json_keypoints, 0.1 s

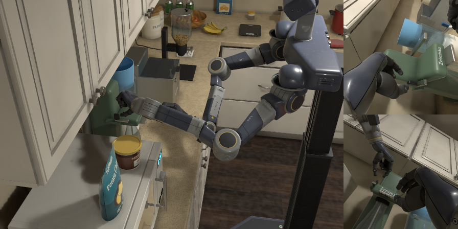R 592 105 1176, 96 24 -11, 11 3 99, 14, tips 16 35 123, 21 63 124, 4 64 124, -13 64 121, -28 65 109. L 721 196 1258, 66 -16 -74, -26 87 -42, 13, tips 15 -26 124, 15 -66 125, 6 -43 75, -10 -40 66, -21 -39 60. Camera 274 1506 2177, 15 -81 -57, -98 -18 -1
{"right": {"points": [475.8, 76.3, 1189.3, 589.8, 104.5, 1159.4, 593.3, 105.5, 1192.9], "thumb": [15.7, 34.7, 122.7], "index": [21.2, 63.1, 124.5], "middle": [3.7, 63.8, 124.2], "ring": [-12.8, 63.8, 121.4], "little": [-28.1, 64.6, 109.2]}, "left": {"points": [642.2, 214.7, 1346.5, 717.0, 210.3, 1251.3, 725.5, 181.1, 1265.2], "thumb": [15.2, -26.4, 124.4], "index": [15.3, -66.4, 125.1], "middle": [6.0, -43.3, 74.6], "ring": [-9.8, -40.4, 66.1], "little": [-21.3, -39.1, 59.7]}}

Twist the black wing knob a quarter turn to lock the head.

{"right": {"points": [459.3, 26.7, 1197.0, 569.9, 64.0, 1159.8, 574.8, 65.7, 1208.9], "thumb": [15.2, 23.7, 124.8], "index": [21.2, 71.6, 125.5], "middle": [3.7, 71.8, 125.3], "ring": [-12.8, 71.4, 121.4], "little": [-27.6, 73.1, 109.2]}, "left": {"points": [641.7, 214.3, 1346.5, 716.7, 210.0, 1251.4, 725.3, 180.7, 1265.4], "thumb": [15.4, -26.4, 124.4], "index": [15.0, -66.9, 125.2], "middle": [5.9, -43.2, 74.6], "ring": [-10.6, -40.4, 66.2], "little": [-21.2, -39.2, 60.1]}}
